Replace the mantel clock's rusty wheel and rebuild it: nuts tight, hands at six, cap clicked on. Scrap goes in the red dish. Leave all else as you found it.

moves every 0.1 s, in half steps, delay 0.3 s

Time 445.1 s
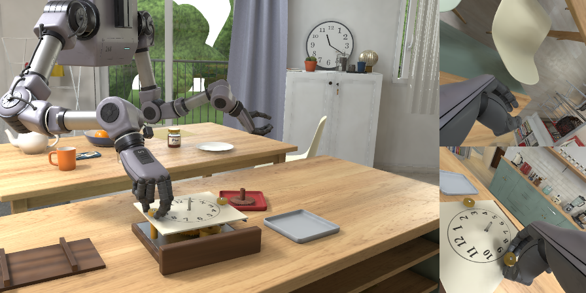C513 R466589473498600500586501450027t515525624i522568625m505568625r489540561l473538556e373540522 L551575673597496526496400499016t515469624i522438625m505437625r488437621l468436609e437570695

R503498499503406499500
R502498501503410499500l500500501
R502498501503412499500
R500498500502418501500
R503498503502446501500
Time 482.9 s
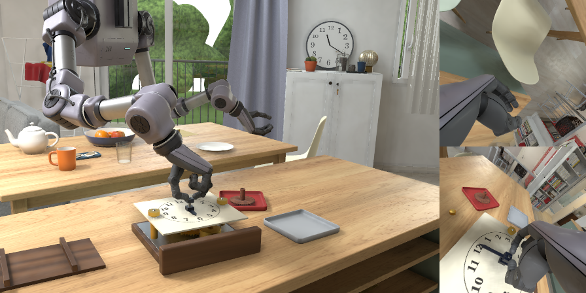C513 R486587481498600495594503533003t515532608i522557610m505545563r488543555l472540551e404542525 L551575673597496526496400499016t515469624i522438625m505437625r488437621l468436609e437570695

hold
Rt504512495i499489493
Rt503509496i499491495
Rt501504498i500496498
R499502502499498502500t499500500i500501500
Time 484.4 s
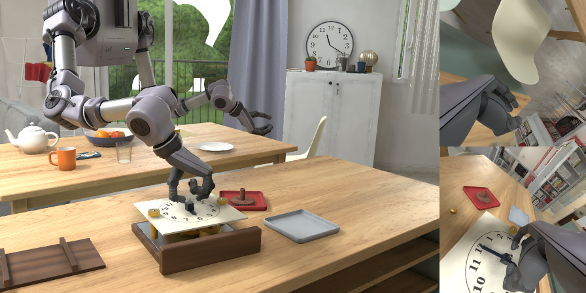C513 R486587481498600494594504533015t516525608i523567609m505543572r489541563l473538558e404542525 L551575673597496526496400499016t515469624i522438625m505437625r488437621l468436609e437570695

R496492552503500499500m500500501
R497508575
R496524594504500499500
R498532601504500499500
R495538602504500499500
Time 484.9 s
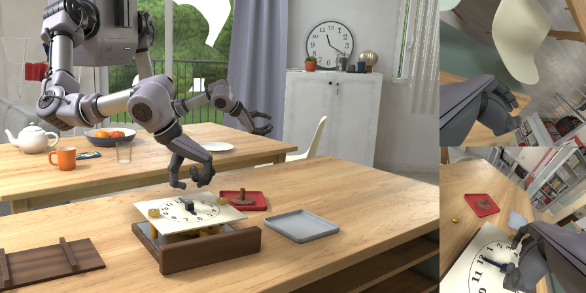C513 R485583490499600495594503533014t515526608i523567609m505543574r489540566l473538559e398545526 L551575673597496526496400499016t515469624i522438625m505437625r488437621l468436609e437570695

R496542600505500498500
R497546599
R498548595503500499500
R497550586503500499500
R496552577
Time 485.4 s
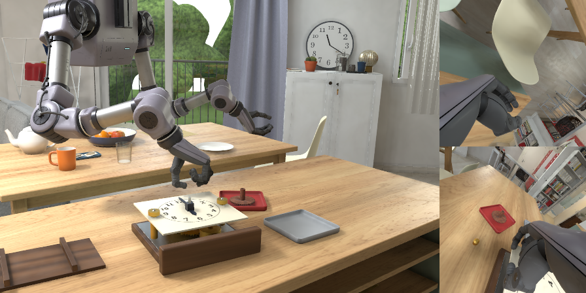C513 R485592516500600498594501533014t515526608i523567609m505543574r489540566l473538559e390557540 L551575673597496526496400499016t515469624i522438625m505437625r488437621l468436609e437570695

R498546548503500499500
R499540525
R500524506
hold
R500502500
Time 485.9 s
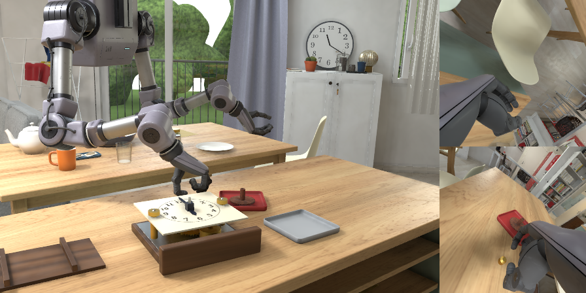C513 R484604532501600500594499533014t515526608i523567609m505543574r489540566l473538559e389565555 L551575673597496526496400499016t515469624i522438625m505437625r488437621l468436609e437570695

hold
R500502500t500501500i500499500
R503514499t500504500i499496500
R504528499499500502500
R504532501i499495500
R502528501t500502500i499495500
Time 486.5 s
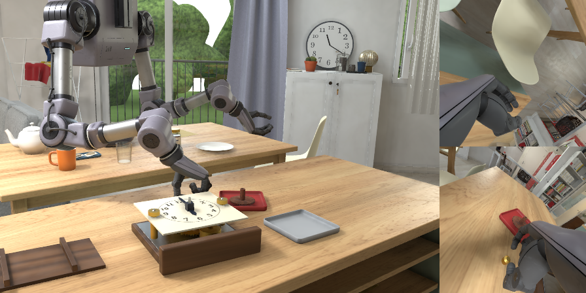C513 R484606532501600500594499533014t515526608i523567609m505543574r489540566l473538559e389565556 L551575673597496526496400499016t515469624i522438625m505437625r488437621l468436609e437570695

R500518500t500502500
Rt500502500i499495500
Rt500503500i499495500
Rt500500499i500499499
R500500500t501505497i500496497m500500498r500500499l500500498
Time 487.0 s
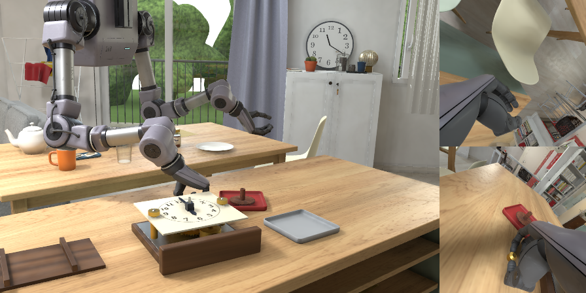C513 R484613532500600500594500533005t515531608i522560609m505543574r489540566l473538559e391566558 L551575673597496526496400499016t515469624i522438625m505437625r488437621l468436609e437570695

Rt502510495i500492494m500500497r500500497
Rt502511496i500491495m500500497l500500497
R500498500t501511496i499489495m500500497r500500497
R500490500t502511496m500500497r500500497l500500498
R500480500i499489494m500500497l500500498
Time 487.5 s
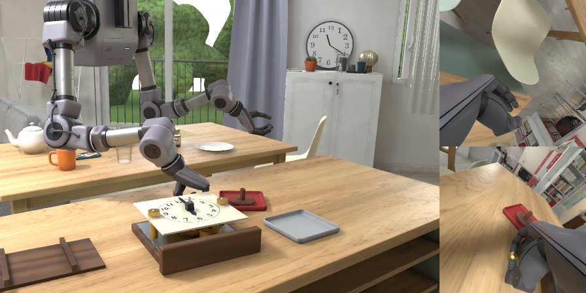C513 R485613532500600500594500533003t515532607i522558609m505543572r489540563l473538557e391566558 L551575673597496526496400499016t515469624i522438625m505437625r488437621l468436609e437570695

R499460496m500500497r500500497l500500498
R500442489
R501430467m500500497r500501497l500501498
R502430441
R502434418501500498500m500500497l500501498
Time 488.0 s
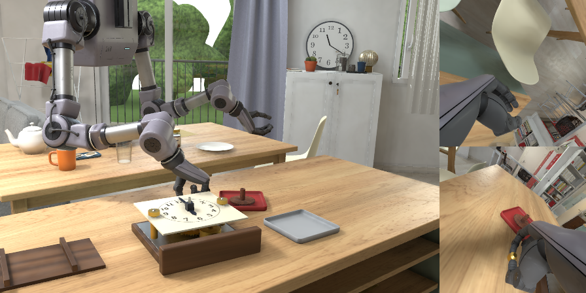C513 R484605531500600500594500533003t515533608i522558610m505544567r489540559l473538554e390565555 L551575673597496526496400499016t515469624i522438625m505437625r488437621l468436609e437570695

R502440405m500501498r500501499
R501450401
R502456399m500501499r500501499l500501499
R500462398501498498500
R501466396
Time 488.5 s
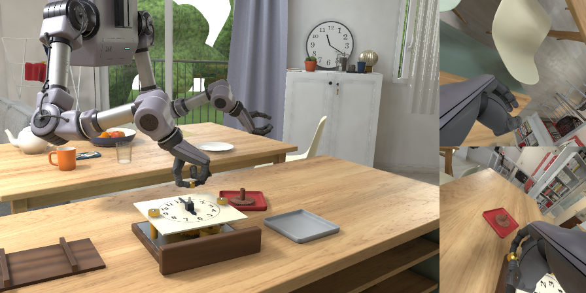C513 R485589511501600500594500533003t515533608i522558610m505544563r488542556l473539552e391554535 L551575673597496525496400499016t515469624i522438625m505437625r488437621l468436609e437570695

R502476399501500498500
R503488414
R500502441
R499514466
R500516489
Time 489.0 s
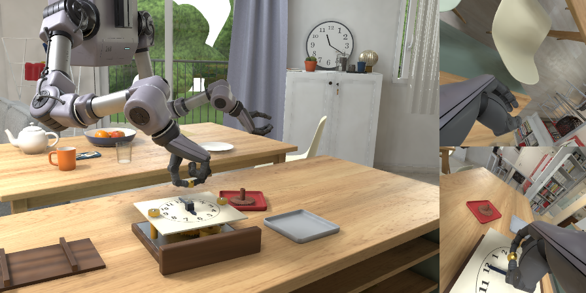C513 R485582486502600501594498534003t515533608i522558610m505545563r488542556l472540551e399542523 L551575673597496526496400499016t515469624i522438625m505437625r488437621l468436609e437570695

hold
hold
hold
R500502500498500499500
R499504502
R499508504499500497500
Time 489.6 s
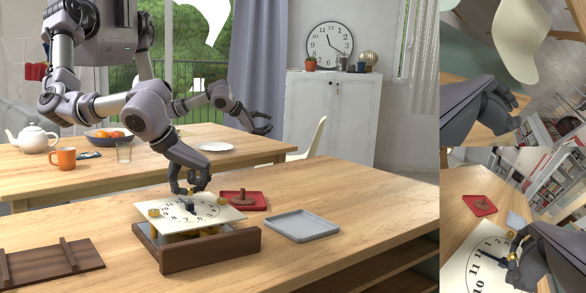C513 R485584482502600501594498534003t515533608i522558610m505545563r488542556l472540551e402540523 L551575673597496526496400499016t515469624i522438625m505437625r488437621l468436609e437570695

R499510502
R498512499
R501512498
R500512500
hold
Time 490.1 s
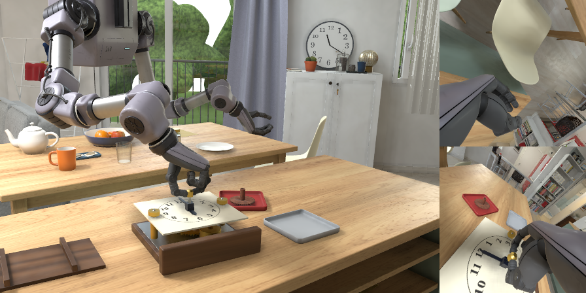C513 R485586482503600500594497534003t515533608i522558610m505545563r488542556l472540551e401541523 L551575673597496526496400499016t515469624i522438625m505437625r488437621l468436609e437570695

hold
hold
Rt502507497i499492495
R500500500500498500500t501502500i500497499
Rt500499500i500501500
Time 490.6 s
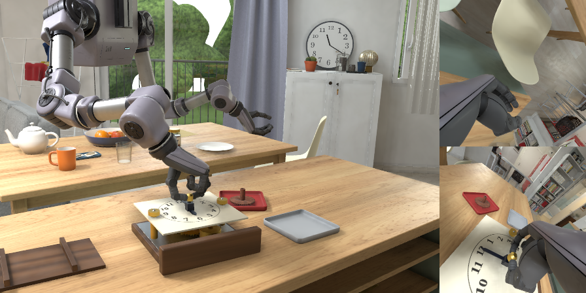C513 R485588482503600500594497534003t514533608i522558610m505545563r488542556l472540551e401542524 L551575673597496526496400499016t515469624i522438625m505437625r488437621l468436609e437570695

R500500500500500500500
Rt500499500i500501500
Ri500501500
R500498500t500497500i500503500
R500494500t501493500i501509500m500499504r500499503l500499503
R500482500t501494500i501507500m500498507r500498506l500499504
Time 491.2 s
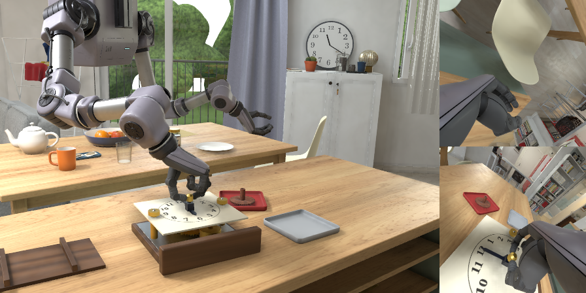C513 R485588482503600500594497534006t514531608i522559610m505545563r488542556l472540551e401542524 L551575673597496526496400499016t515469624i522438625m505437625r488437621l468436609e437570695

R500472500t501497500m500498507r500498506l500499505
R498468499501500496500t500501500m500500506r500499506l500499505
R496474499505500491500t500501500m500501504r500500504l500499504
R495480496510500484500m500501503r500500503
R496486494514500479500
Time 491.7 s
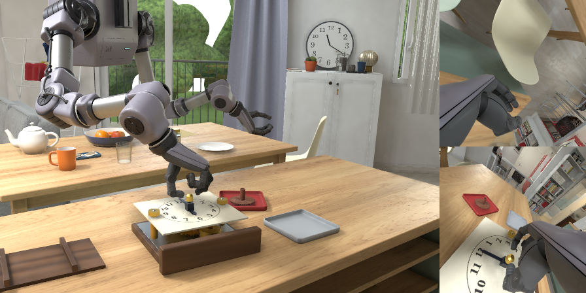C513 R485583482503600500594497534015t515525608i523567610m505543570r489540562l473538556e400540522 L551575673597496526496400499016t515469624i522438625m505437625r488437621l468436609e437570695

R496486494514500478500m500500501
R495486496517500476500
R494488498514500479500
R495490496510500483500
R497494497508500488500
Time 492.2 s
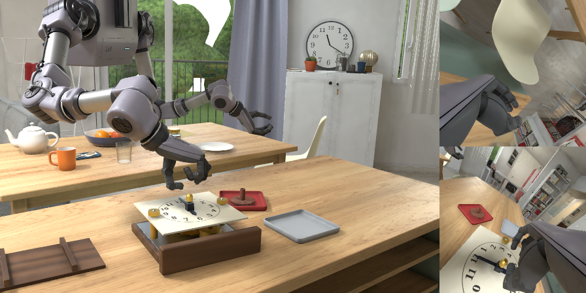C513 R485579481518598509592480533015t515526608i523567610m505544574r489540566l473538559e392536518 L551575673597496526496400499016t515469624i522438625m505437625r488437621l468436609e437570695

R499496497505500491500
hold
hold
R500500500
hold
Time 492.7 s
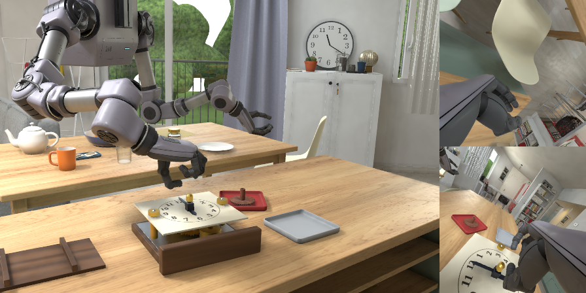C513 R485577481530594516589466531014t515526608i523567610m505544574r489540566l473538559e389534516 L551575673597496526496400499016t515469624i522438625m505437625r488437621l468436609e437570695

hold
Rt513507503i501508503m500500506r500500502l500500501
Rt536524500i503533508m500510532r500499516l500499507
Rt547543489i505558500m500553551r499525547l499509530
Rt535556473i506559486m500597528r494576547l491546543
Rt504557465i504537483m500596493r492597517l485575524
Rt489538475i502515489m500557476r493579483l485569498
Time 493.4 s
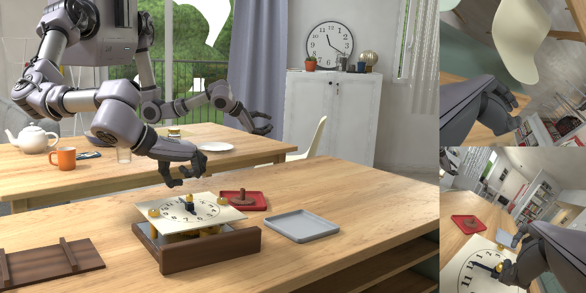C513 R484577481530594517589466531014t541539611i525589618m505547596r489538577l473537564e389534516 L551575673597496526496400499016t515469624i522438625m505437625r488437621l468436609e437570695

Rt492513492i501505495m500513491r497527486
Rt497499502i499492508m500493506r499505495
Rt498485510i496462524m500455520r502476513l500498502
Rt488472512i493432527m500412501r507429509l508462514
Rt476461507i492421512m500410463r508408475l515428495
